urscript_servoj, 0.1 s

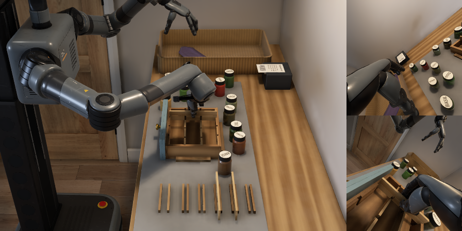R joints 67 51 -62 89 118 -63 -58, 578 -46 87, 0 13 -99, -15 98 13, 0, tips 17 40 123, 24 57 124, 6 54 124, -13 42 57. L joints 23 60 5 130 58 -101 37, 518 315 256, 0 0 -100, -100 0 0, 96, tips 17 13 122, 29 -106 123, 6 -107 125, -18 -107 121. Torso joints 588. Camera 599 -1515 1034, -5 84 -55, 100 5 -2
servoj([1.1687, 0.8970, -1.0785, 1.5582, 2.0542, -1.0939, -1.0136]) # right
rq_move(255) # right
set_thumb([0.017, 0.040, 0.123]) # right
set_index([0.024, 0.057, 0.124]) # right
set_middle([0.006, 0.054, 0.124]) # right
set_ring([-0.013, 0.042, 0.057]) # right
servoj([0.3946, 1.0505, 0.0928, 2.2614, 1.0107, -1.7619, 0.6485]) # left
rq_move(0) # left
set_thumb([0.017, 0.013, 0.122]) # left
set_index([0.029, -0.106, 0.123]) # left
set_middle([0.006, -0.107, 0.125]) # left
set_ring([-0.018, -0.107, 0.121]) # left
set_torso([0.588])

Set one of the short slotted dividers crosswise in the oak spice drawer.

servoj([1.1620, 0.8915, -1.0816, 1.5524, 2.0505, -1.0900, -1.0199]) # right
rq_move(254) # right
set_thumb([0.022, 0.073, 0.105]) # right
set_index([0.022, 0.038, 0.115]) # right
set_middle([0.006, 0.036, 0.114]) # right
set_ring([-0.013, 0.041, 0.057]) # right
